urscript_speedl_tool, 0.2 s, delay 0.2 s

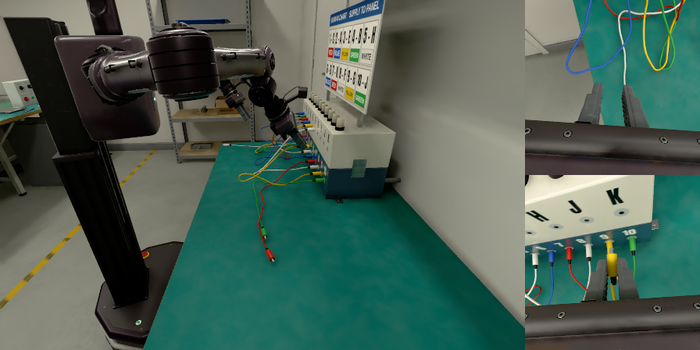R 118 277 741, 58 80 17, 0 21 -98, 11. L -81 311 1214, 54 82 -18, -32 0 -95, 23. Base. Camera 449, -1 46 89, 100 2 0

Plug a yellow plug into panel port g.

speedl(in_tool([0.001, -0.218, 0.035, 0.10, 0.01, 0.09]), a=5) # right
rq_move(255) # right
speedl(in_tool([-0.001, -0.002, 0.001, 0.00, 0.00, 0.00]), a=5) # left
rq_move(201) # left
set_base([0.000, 0.000, 0.00])
